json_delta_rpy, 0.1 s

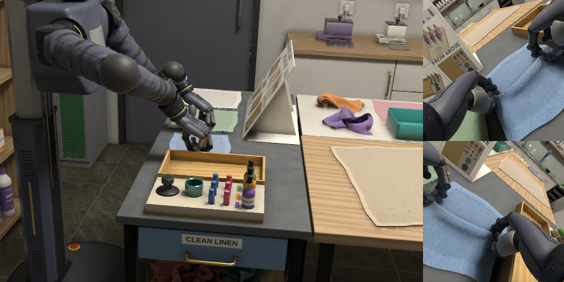R 457 -133 16, -4 7 -100, 100 9 -3, 5, tips 17 41 121, 23 61 124, 6 61 123, -10 40 62, -21 39 56. L 449 36 17, 3 -15 -99, -99 14 -5, 1, tips 17 -43 122, 24 -58 124, 6 -59 125, -10 -43 56, -22 -41 51. Base. Camera 656 -1675 689, -9 92 -38, 99 11 4

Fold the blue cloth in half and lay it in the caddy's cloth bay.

{"right": {"position": {"x": -1.0, "y": 0.1, "z": 0.1}, "grip": 0.00, "middle": {"middle_x": -0.4, "middle_y": -2.2, "middle_z": -0.7}, "ring": {"ring_x": 0.1, "ring_y": -0.1, "ring_z": -1.6}}, "left": {"grip": 0.00}}
